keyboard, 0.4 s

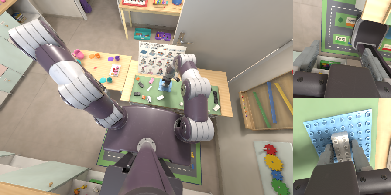R 190 859 472, 0 100 -1, 17 1 99, 41. L -336 687 294, 0 100 0, 99 0 -17, 94. Base. Camera 894, 0 93 36, 100 0 0

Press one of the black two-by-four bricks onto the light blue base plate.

R> a1 r16 s1
